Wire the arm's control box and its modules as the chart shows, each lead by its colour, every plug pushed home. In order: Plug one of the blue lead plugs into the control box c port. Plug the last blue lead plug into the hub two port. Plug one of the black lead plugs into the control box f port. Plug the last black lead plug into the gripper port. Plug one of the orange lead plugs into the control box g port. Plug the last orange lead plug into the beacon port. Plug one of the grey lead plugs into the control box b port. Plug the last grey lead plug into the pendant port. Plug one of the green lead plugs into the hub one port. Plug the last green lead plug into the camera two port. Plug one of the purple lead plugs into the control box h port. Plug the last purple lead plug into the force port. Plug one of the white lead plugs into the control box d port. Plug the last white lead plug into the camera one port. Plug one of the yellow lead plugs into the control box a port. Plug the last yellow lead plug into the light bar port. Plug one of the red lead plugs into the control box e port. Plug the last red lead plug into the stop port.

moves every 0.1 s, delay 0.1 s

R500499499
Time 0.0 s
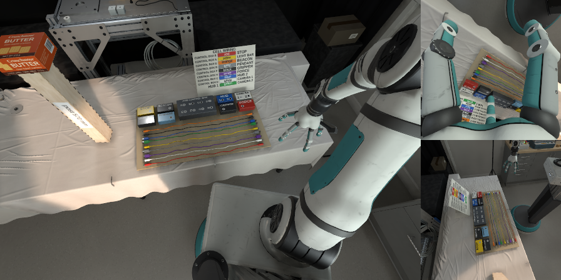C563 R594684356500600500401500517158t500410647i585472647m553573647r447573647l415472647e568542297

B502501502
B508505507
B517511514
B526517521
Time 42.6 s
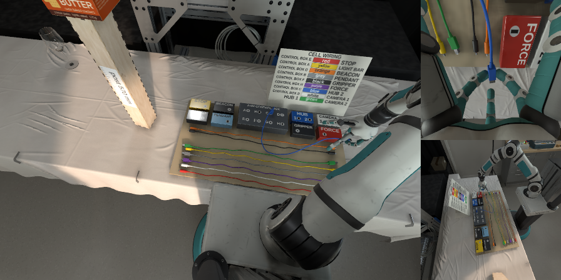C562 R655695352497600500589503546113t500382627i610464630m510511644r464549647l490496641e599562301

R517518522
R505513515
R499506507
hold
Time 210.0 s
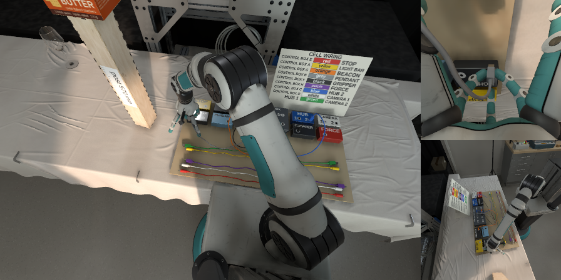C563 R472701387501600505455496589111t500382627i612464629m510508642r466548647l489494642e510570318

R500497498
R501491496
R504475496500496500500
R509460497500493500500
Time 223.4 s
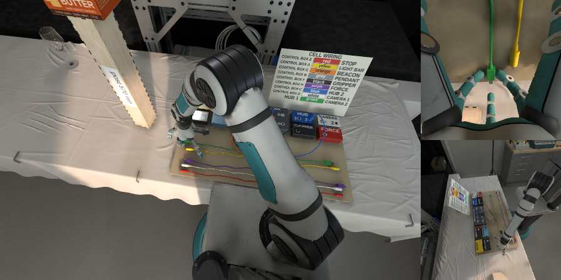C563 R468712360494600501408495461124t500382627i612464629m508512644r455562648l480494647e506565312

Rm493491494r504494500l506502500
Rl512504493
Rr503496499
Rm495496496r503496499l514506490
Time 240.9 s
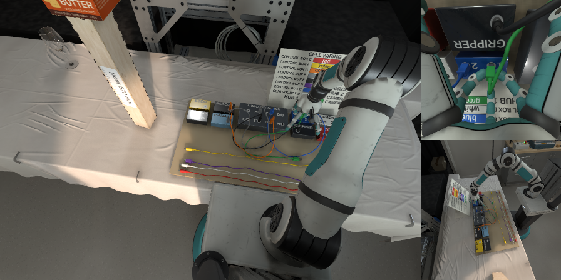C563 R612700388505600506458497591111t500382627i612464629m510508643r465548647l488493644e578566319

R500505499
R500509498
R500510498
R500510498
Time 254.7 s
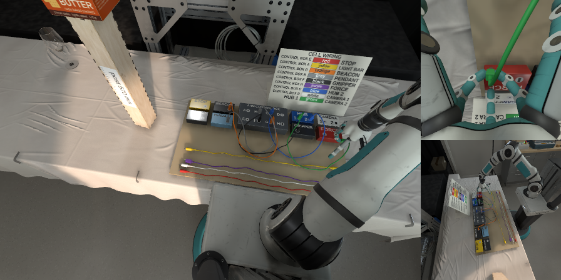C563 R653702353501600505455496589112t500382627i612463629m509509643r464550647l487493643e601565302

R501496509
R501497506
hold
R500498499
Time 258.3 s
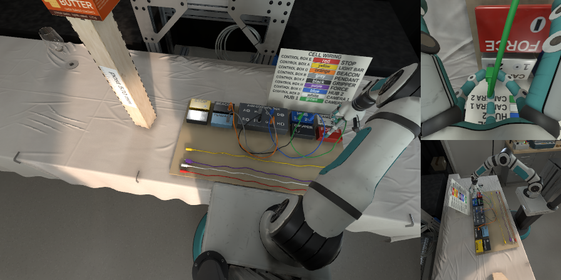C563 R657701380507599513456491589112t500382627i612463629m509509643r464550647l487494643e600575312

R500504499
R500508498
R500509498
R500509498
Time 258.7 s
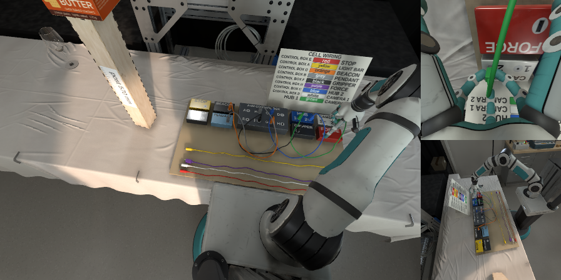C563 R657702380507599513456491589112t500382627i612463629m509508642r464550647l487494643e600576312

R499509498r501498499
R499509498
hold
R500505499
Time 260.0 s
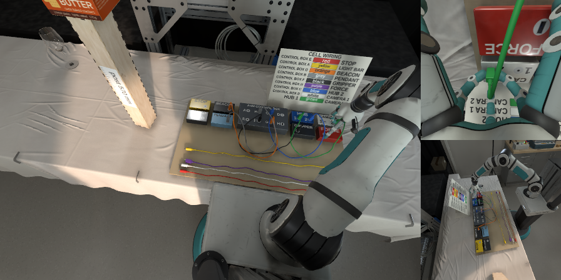C563 R657703380507599513456491589116t500382627i612463629m510511642r462552647l485494643e600577313

Rm503506499r496506500l494498499
Rm503506501r497505500l495499501
Rm501504503r497504500l497500503
Rm499500502r497504500l501501502
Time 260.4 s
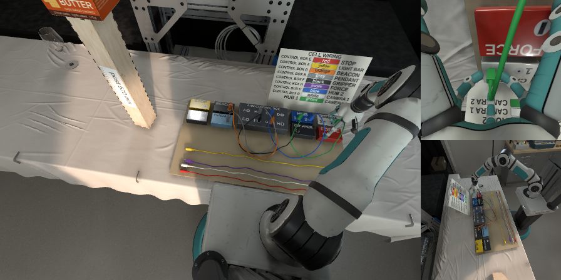C563 R657704380507599513456491589128t500382627i612463629m515519643r457560647l478492644e600577313

Rm498498502l501501502
Rm499499502r497503500
Rr497503500
Rm499500502r497503500
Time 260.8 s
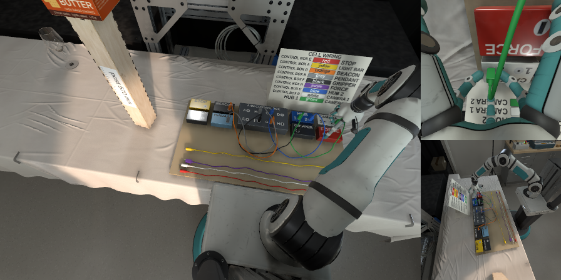C563 R657703380507599513456491589129t500382627i612463629m513517645r454563647l479493646e600577313

Rm499501502r498503500
Rr498503500
R500499500m500503502r498503500
R500487501499500501500m501505502
R500472503498500501500m502506502
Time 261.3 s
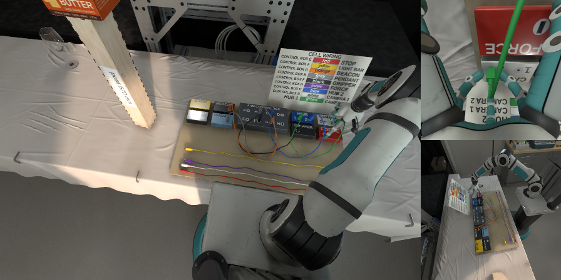C563 R657702380506599512456492589135t500382627i612463629m513519648r450569647l479493646e600576312

R499453505493499503500m501501500r500501500
R495442505489498505500m500498499l500500501
R482443500491495504500
R467451493495492502500
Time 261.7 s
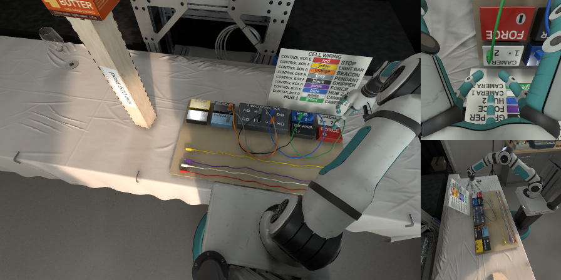C563 R656683381501600502454499589136t500382627i612463629m513520648r450570647l478493647e598573312

R452468487498489500500m500499499
R443484484499487500500
R438495482499485501500
R438498482499485501500
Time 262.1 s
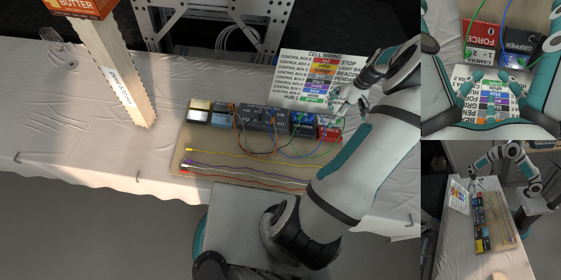C563 R635672376501600500440501580135t500382627i612463629m513518647r450570647l478493647e586557306

R438499482499485500500
R438499482500485500500
R438500482500485501500
R438500482499485501500
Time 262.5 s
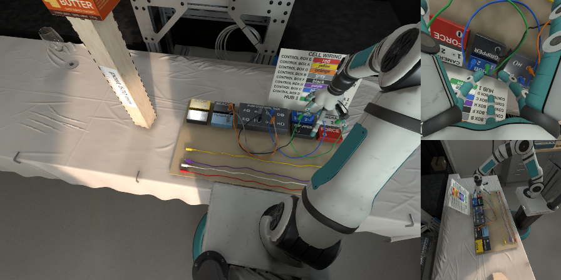C563 R605672368501600500422501562135t500382627i612463629m513518647r450570647l478493647e570544298

R438499482499485501500
R439499482499485501500
R439499482499486501500
R439499482500486500500
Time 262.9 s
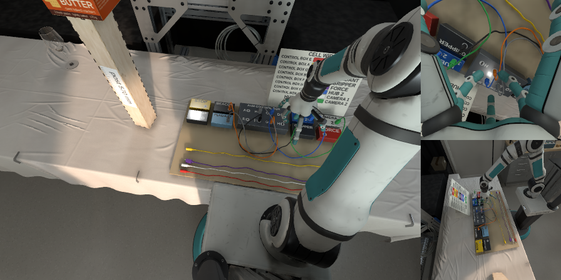C563 R582672362501600499411502546135t500382627i612463629m513518647r450570647l478493647e561539293

R439499482500485500500
R439500482499485501500
R439500483499485501500
R439499483500485501500
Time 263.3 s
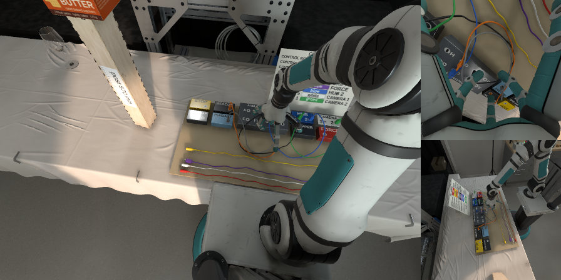C563 R553672354503600498403503523135t500382627i612463629m513518647r450570647l478493647e549534286

R438499483500486501500
R438499483499486501500
R439500482499485501500
R439499483500485501500
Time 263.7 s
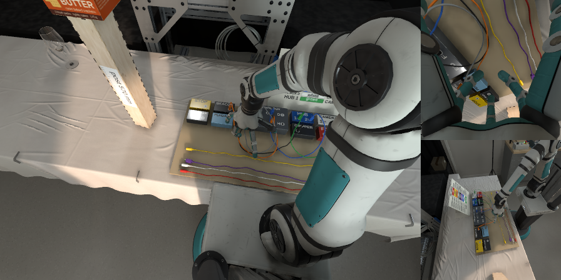C562 R529672348503600498400503504135t500382627i612463629m513518647r450570647l478493647e543533283

R439499483500485501500
R438499483499485501500
R438502483499486501500
R439507484499486501500
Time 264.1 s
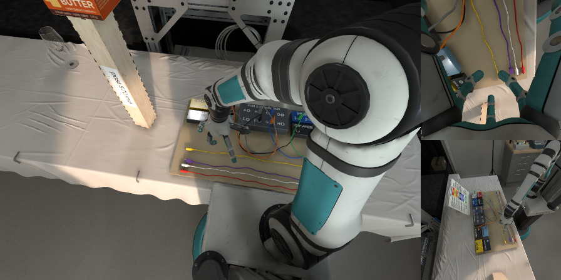C562 R503672340504600499402504482135t500382627i612463629m513518647r450570647l478493647e535534281

R444519485500487501500
R452532487500488501500
R463543490499491501500
R472547493499494501500
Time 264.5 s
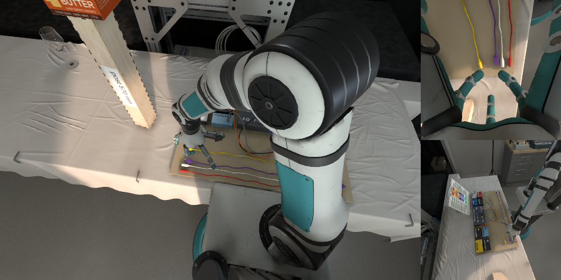C562 R480685334505600499407504463135t500382627i612463629m513518647r450570647l478493647e518541288

R482538496500496501500
R490524498501497501500
R496510499
R500503499500500501500
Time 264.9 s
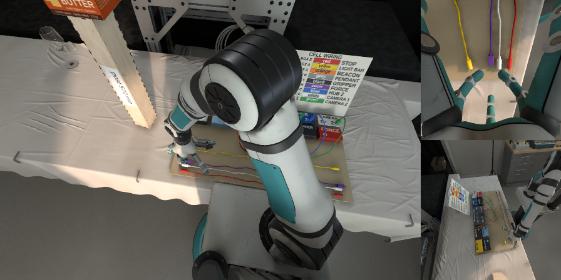C563 R474696332505600499409504458135t500382627i612463629m513518647r450570647l478493647e510548293

hold
hold
R500499499
hold
R506504500501500502500
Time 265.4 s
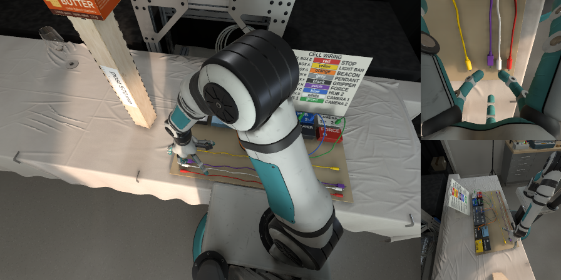C562 R474697332504600499409503459135t500382627i612463629m513518647r450570647l478493647e510548294

R517513500501501506500
R523523500501502508500
R521530501502502507500
R514529500502501504500
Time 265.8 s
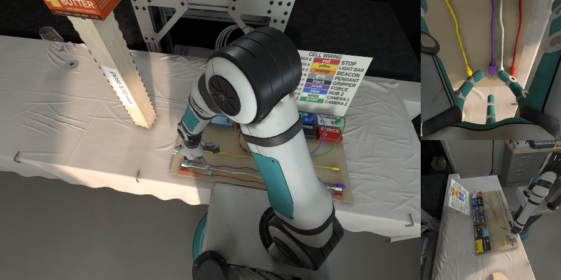C562 R481706333495600501408496460135t500382627i612463629m513518647r450570647l478493647e511551299

R506521499
R502511500
R501504501
R502500504
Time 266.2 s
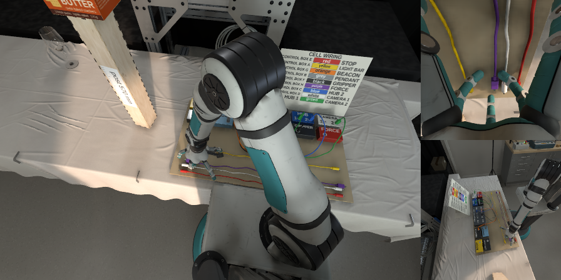C563 R483712333494600502408495461135t500382627i612463629m513518647r450570647l479493647e510554303

R503499507
R503499509
R503499508
R499499502500503500500
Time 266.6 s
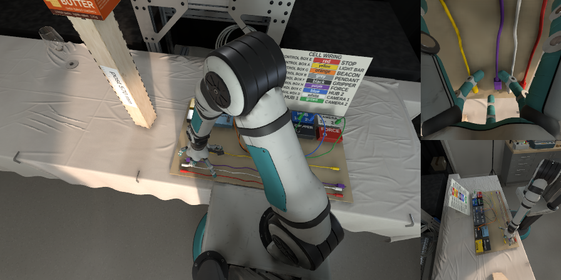C563 R483712337494600502408495461135t500382627i612463629m513518647r450570647l479493647e511555305

R493499494500510500500
R489499492500511500500l499500499
R487499497l499501499
R486499502
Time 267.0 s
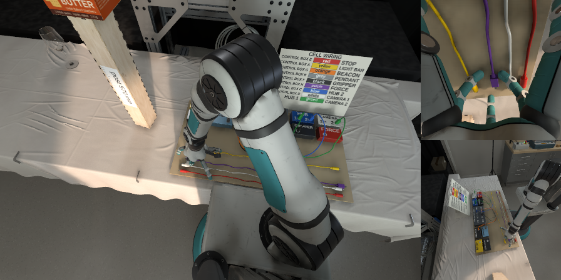C562 R480712335494600502404495471135t500382627i612463629m513518647r450570647l479493646e509555303

R486500503
R490500502l500500501
hold
hold
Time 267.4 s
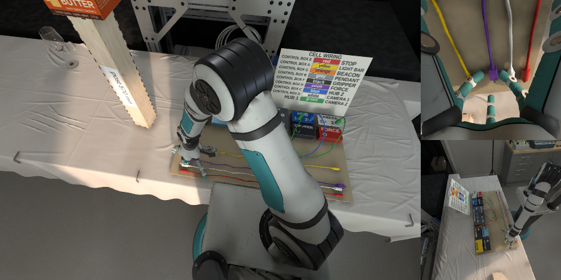C562 R475712337494600502404495471135t500382627i612463629m513518646r450570647l478493646e507557303

Rl501499500
hold
Rl502498500
hold
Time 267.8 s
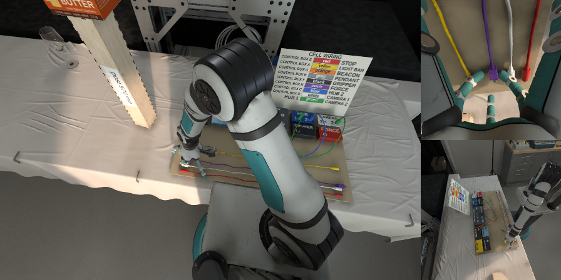C562 R475712337494600502404495471135t500382627i612463629m513518646r450570647l480493646e507557303

hold
Rm500500501l499500501
Rl498501501
R501500499l497502501
Rl496502501
R501500499500499500500l496502500
R500500497500492500500m501500500l496501500
R500500495500485500500m501500499l497500500
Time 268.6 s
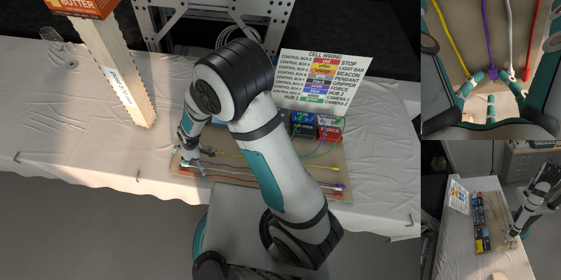C562 R475712336494600502404495471135t500382627i612463629m513518647r450570647l478494647e507557303

R500500496500488500500m502501499l500498500
Rm503501500l503497500
Rm501501501l506497500
Rl508497499
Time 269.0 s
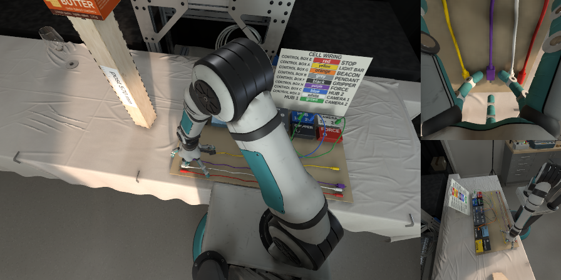C562 R475712335494600501410495457135t500382627i612463629m514518646r450570647l477493647e506556303

Rm499501502l507499499
Rm496496501r502497500l507502500
Rm500500501r506491503l508506498
Rm496495500r506491502l512507492
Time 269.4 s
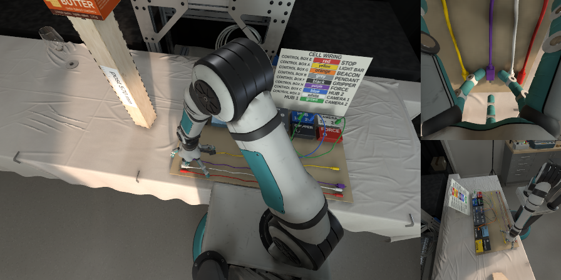C562 R475712335494600501410495457133t500382627i612463629m512517647r451568647l486492646e506556303

Rm492489493r506491502l512507492
Rm492489493l512506491
Rr504495500l511507491
Rr503496499l511509491
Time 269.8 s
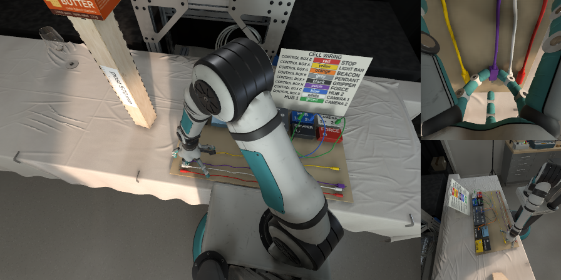C562 R475712335494600501410495457124t500382627i612463629m511515647r457559649l493495642e506557303

Rr503496499l510509492
Rr503496499
Rr503496499
Rr503496499
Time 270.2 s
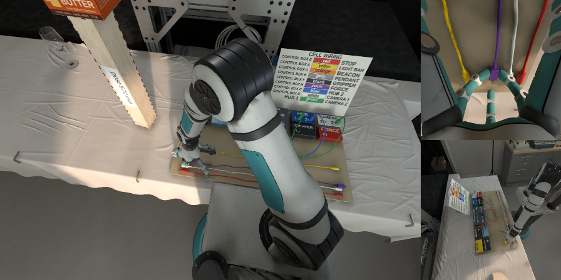C562 R475712335494600501410495457119t500382627i612463629m512515646r462553648l493495642e506557303

Rr503496499
hold
Rm499498499l503503498
Rm500499500l494498500
Rm500499500
Rm500499500l494498500
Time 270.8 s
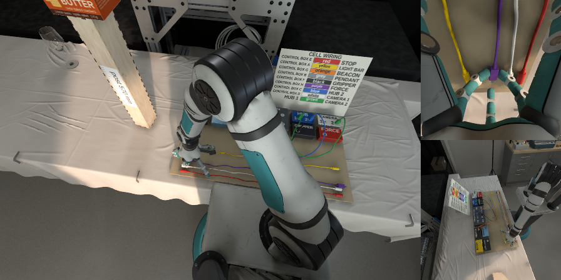C562 R475712335494600501410495457116t500382627i612463629m512515647r465548647l492495642e506557303

Rl494498500
Rl493498500
hold
Rl497499501
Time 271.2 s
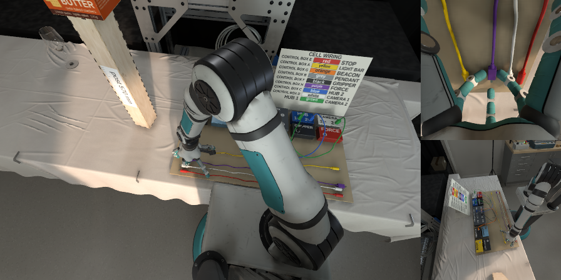C562 R475712335494600501410495457115t500382627i612463629m512515646r465548647l484492641e506557303

hold
hold
Rm495495500l501500500
Rm495496500
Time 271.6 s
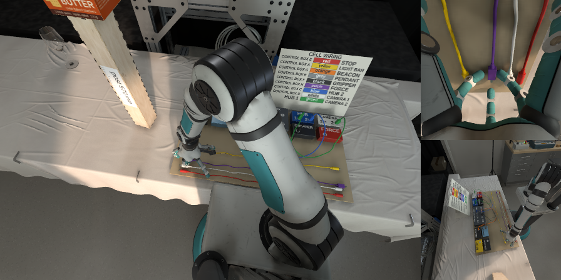C562 R475712335494600501410495457115t500382627i612463629m511514647r465548647l481491642e506557303

Rm494496500
Rm494496499
hold
Rm499499500
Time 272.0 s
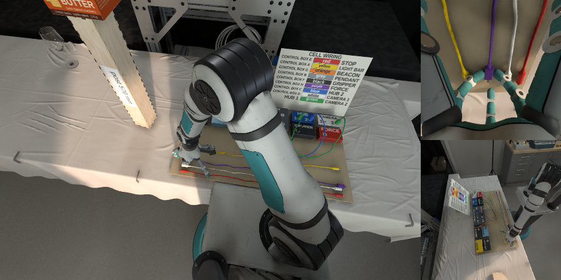C562 R475712335494600501410495457110t500382627i612463629m506510647r465548647l482491642e506556303

Rm502501500l500501499
Rm505503500l501502499
Rm507503500l501503498
Rm507503500
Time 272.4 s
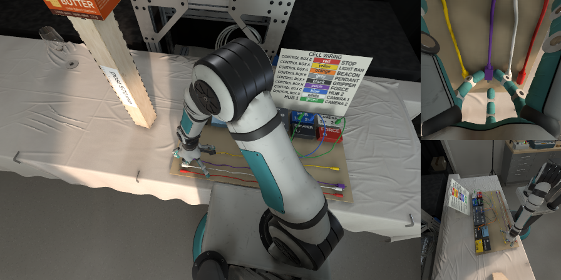C563 R475712335494600501410495457112t500382627i612463629m509511646r465548647l482493642e506557303

Rm506504501l501500500
Rm503504502l500499501
Rm497502502l499498501
Rm497504502l504502500
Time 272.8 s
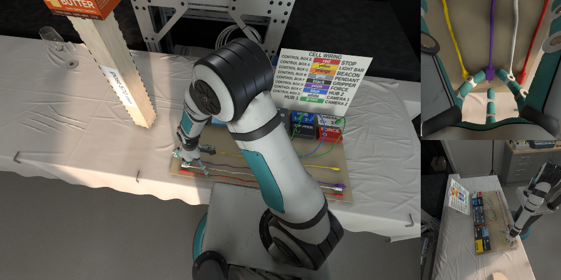C562 R475712335494600501410495457115t500382627i612463629m513513646r465548647l482493642e506557303

Rm497501501l506504500
Rm491490493
Rm491490492l507503499
Rl507503499
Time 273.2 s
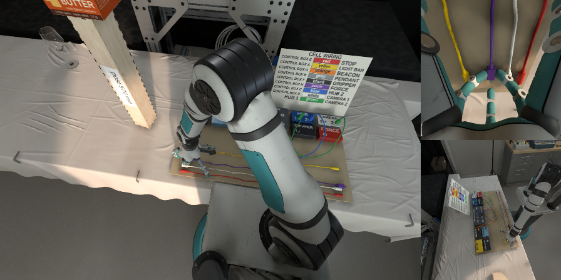C562 R475712335494600501410495457112t500382627i612463629m509511646r465548647l486495643e506556303

Rl507505498
Rl508507497
Rm492493495
Rl508506496
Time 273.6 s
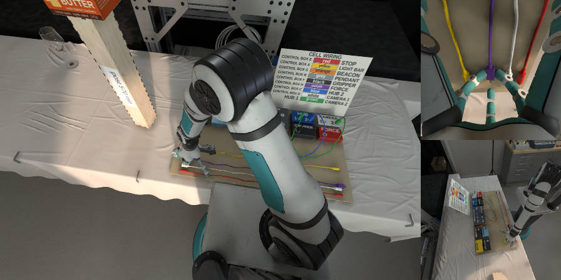C562 R475712335494600501410495457111t500382627i612463629m509510645r465548647l486494645e506556303

Rm492492494
hold
hold
R500486499
R496471498
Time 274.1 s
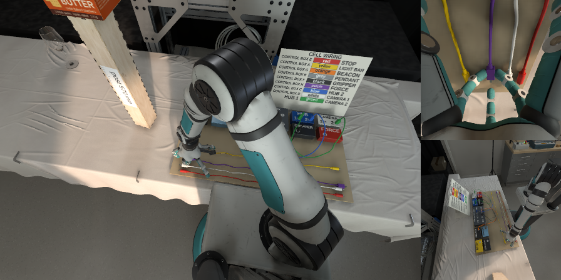C563 R475712335494600501410495457112t500382627i612463629m509510645r465548647l486495645e507555302

R478461497
R458460497
R446464504500499500500
R449471514500499499500
